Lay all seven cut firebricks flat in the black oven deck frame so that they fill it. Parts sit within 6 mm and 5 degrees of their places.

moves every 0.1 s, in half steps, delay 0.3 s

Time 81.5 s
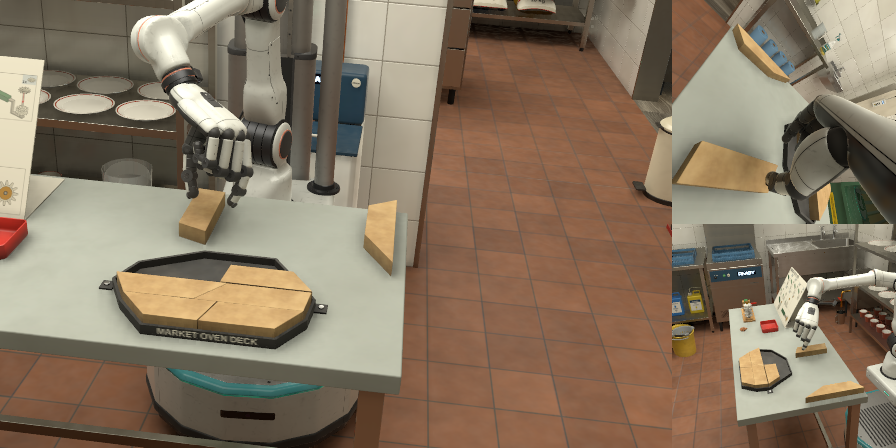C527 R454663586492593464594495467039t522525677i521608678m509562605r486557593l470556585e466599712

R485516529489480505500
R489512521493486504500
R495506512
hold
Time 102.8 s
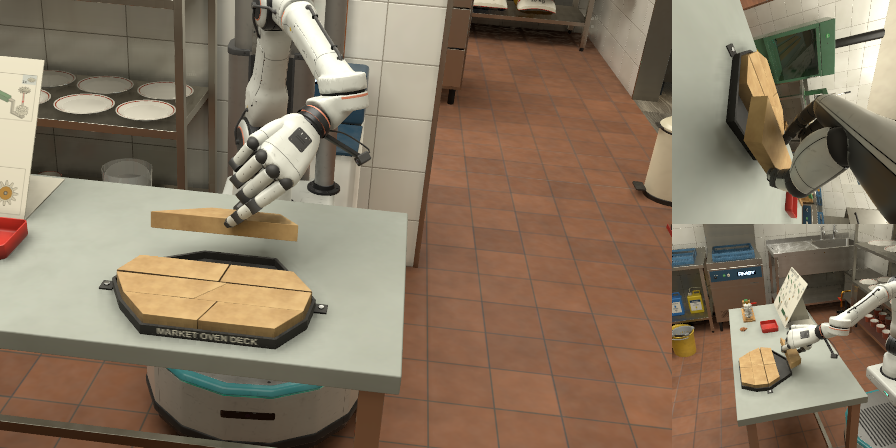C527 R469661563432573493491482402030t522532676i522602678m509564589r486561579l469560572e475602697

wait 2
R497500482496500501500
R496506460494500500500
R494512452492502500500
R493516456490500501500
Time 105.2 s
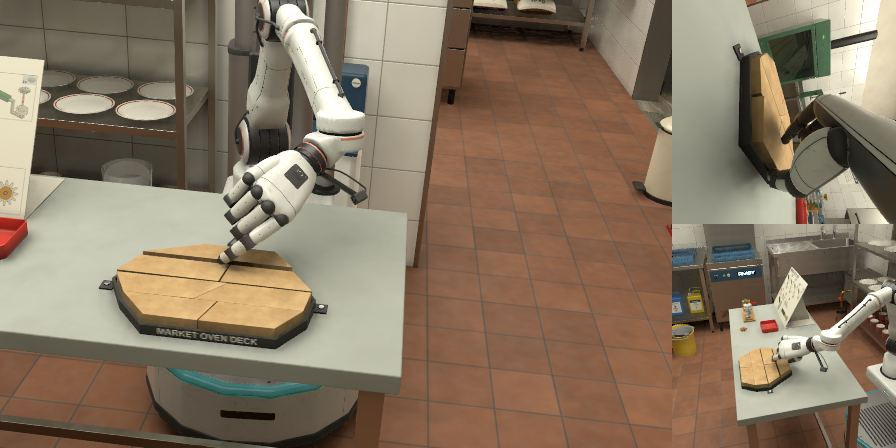C527 R468673551432572488491475403032t521531677i522604678m509564589r486561579l469560572e478605687

R498500501t500498500i500504500
hold
hold
hold
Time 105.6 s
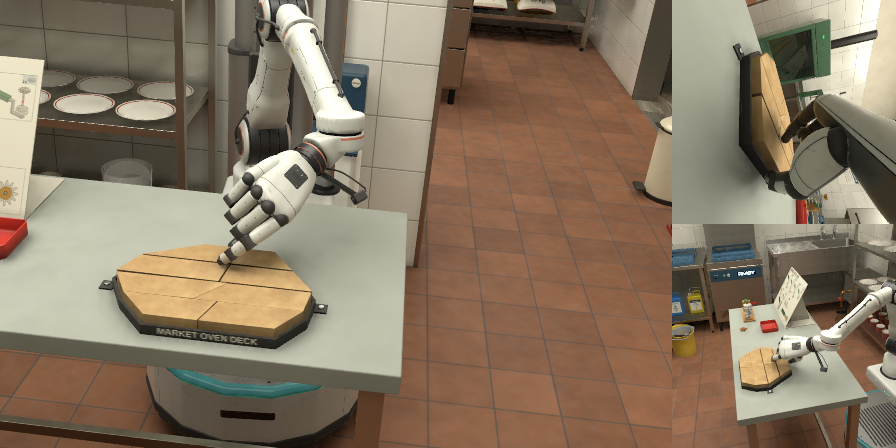C527 R468673551432572488491475403038t522526677i522608678m509564589r486561579l469560572e478605687

Rr501500500l499500500
Ri501500500
Ri501499500
Rr499500500l501500500
R499496502
R499484502
R497466503501500498500i500498501
R491444506503498495500t499499500i499498500m500499507r500500504l501497503
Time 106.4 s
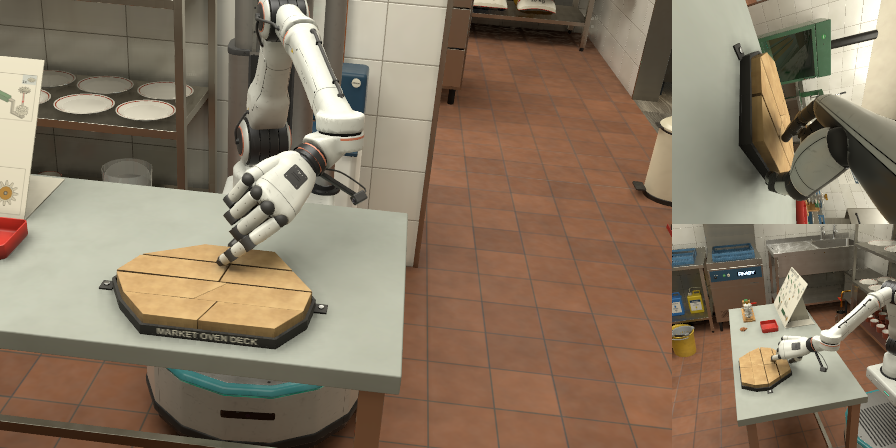C527 R468673551432572488491476403039t522526676i523609678m509564589r486561579l468560572e478605686

R482428511506498490500i499499500m500497510r500499506l501498504
R468418519512498482500m500498511r500497510l501498508
R453416527518498475500m500500508r500498506l501499504
R448430532519498470500m500501505l502497505
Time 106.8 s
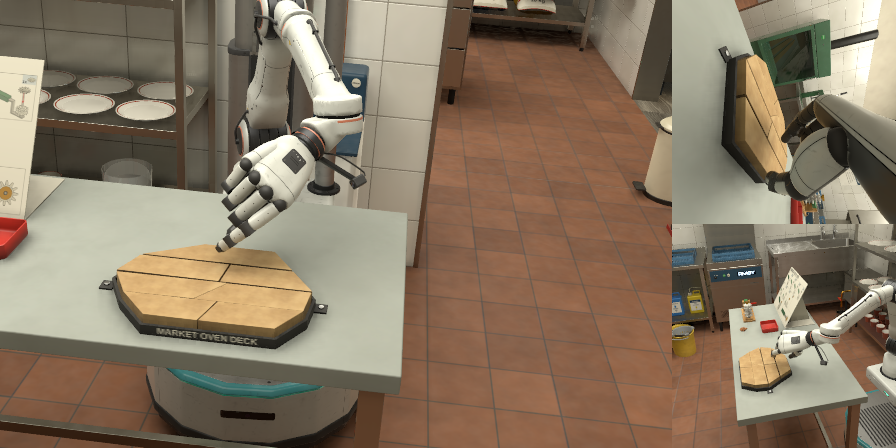C527 R466662552434575489491478403038t522525677i522607678m509562596r486561583l469557575e476604690

R448448532519498470500m500501503r500500503l501498504
R448464532519498470500l500500503
R448476532519500470500m500500501r500500503l500501502
R452484529518502473500r500499502l500501502
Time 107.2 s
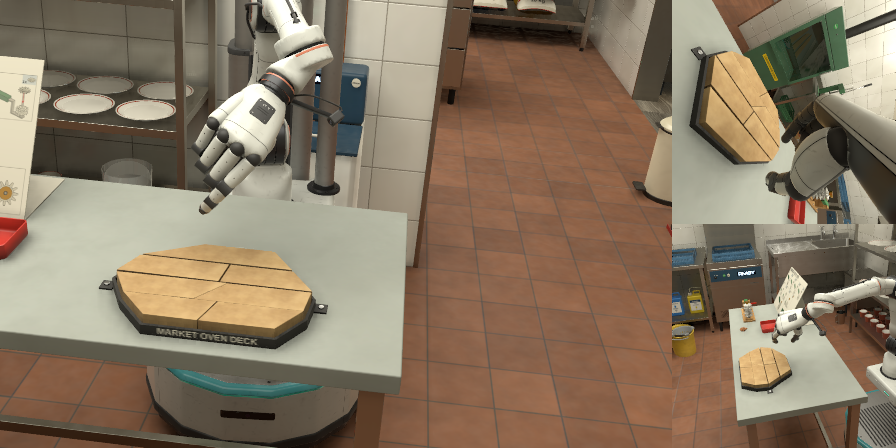C527 R457648559451587500491494401038t521525676i522607678m509562604r486559590l470554582e471602695

R458490523517502477500
R468494519514502482500r500499501
R477496514509502487500
R488498509505502495500l501500500
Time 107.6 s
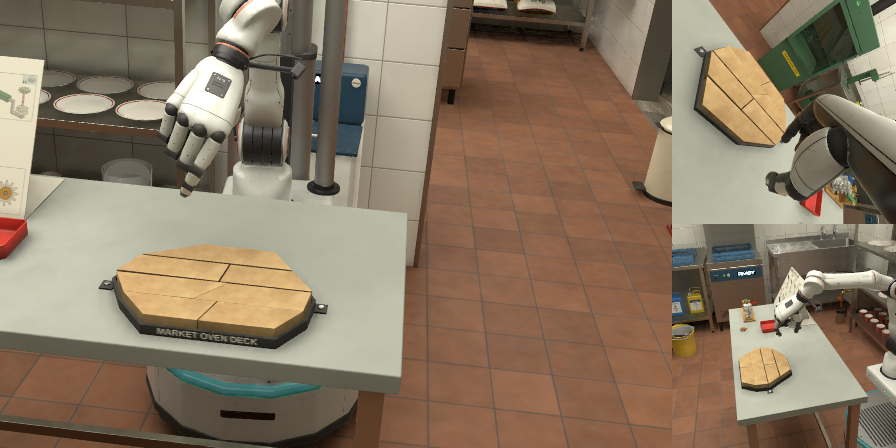C527 R448645566470595512491509401038t521525676i522607678m509562605r486558593l469556584e467603692

hold
hold
hold
hold
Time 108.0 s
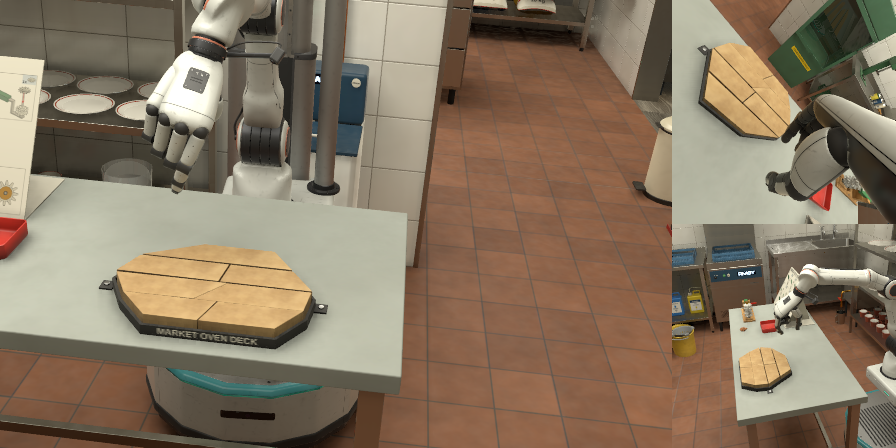C527 R445645568476596516491514401038t521525676i522607678m509562605r486557594l470556585e466603691

hold
hold
hold
hold
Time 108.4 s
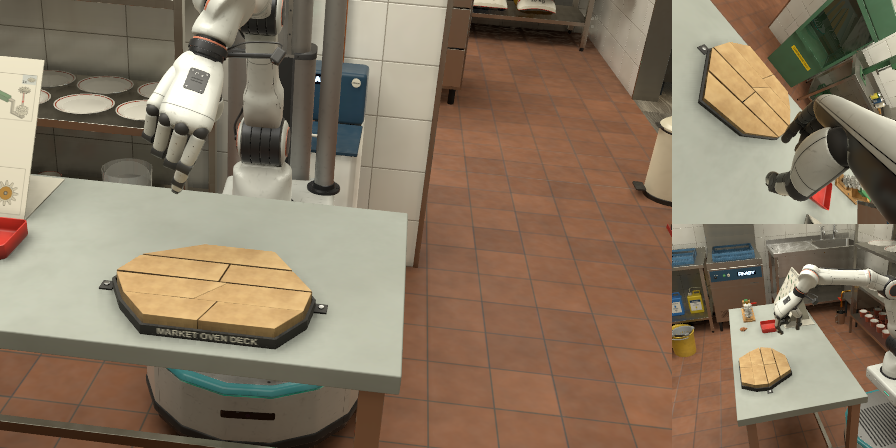C527 R445645568475596516491514401038t521525676i522607678m509562605r486557594l470556585e466603690

hold
hold
hold
hold
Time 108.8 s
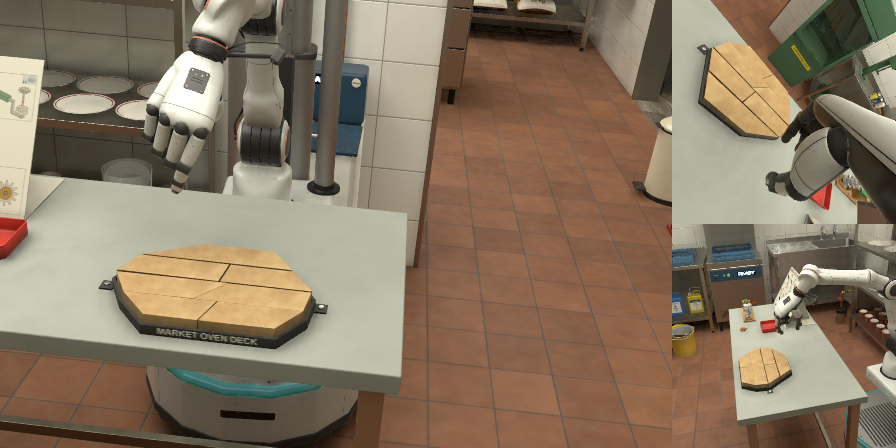C527 R445645568475596516491514401038t521525676i522607678m509562605r486557594l470556585e466603690

hold
hold
hold
hold
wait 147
done
